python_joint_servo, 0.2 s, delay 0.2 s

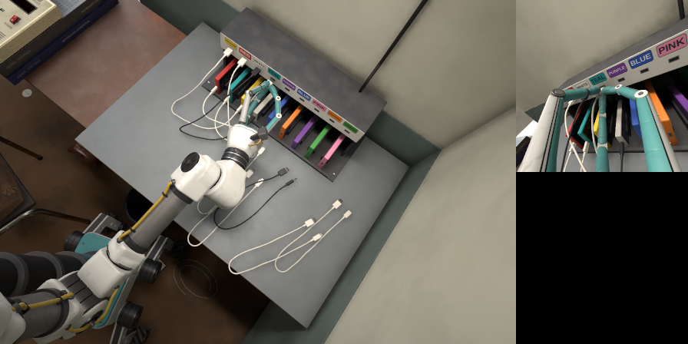R joints -3 -3 23 112 45 -31 105, 631 -392 148, 100 -3 -9, -9 -50 -86, 4, tips 0 -9 199, 6 3 198, -8 6 199. Torso joints 465. Base. Camera 180 -464 841, 32 3 -95, 33 -94 8
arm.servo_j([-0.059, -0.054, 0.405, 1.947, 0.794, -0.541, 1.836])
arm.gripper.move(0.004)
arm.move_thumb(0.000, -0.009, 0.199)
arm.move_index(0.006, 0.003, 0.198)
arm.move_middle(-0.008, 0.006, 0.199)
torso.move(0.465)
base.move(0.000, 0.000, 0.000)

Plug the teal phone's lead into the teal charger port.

arm.servo_j([-0.052, -0.040, 0.401, 1.935, 0.808, -0.544, 1.835])
arm.gripper.move(0.000)
arm.move_thumb(0.000, -0.003, 0.197)
arm.move_index(0.000, -0.001, 0.196)
arm.move_middle(-0.001, 0.001, 0.197)
